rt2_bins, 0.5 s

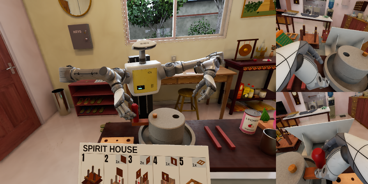R 620 -176 205, 32 61 -72, 88 -48 -1, 40, tips 14 22 134, 25 78 136, 7 79 136, -11 79 131. L 581 197 215, 0 -67 -74, -100 1 0, 28, tips 14 -20 134, 17 -82 135, 7 -47 80, -11 -43 71. Base. Camera 1190 -240 570, -90 14 -41, 19 98 -7

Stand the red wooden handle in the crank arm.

0 112 98 147 129 127 128 78 126 115 128 128 141 128 128 141 128 128 140 128 128 128 128 128 128 128 185 128 128 128 128 128 128 128 128 128 128 128 128 128 128 128
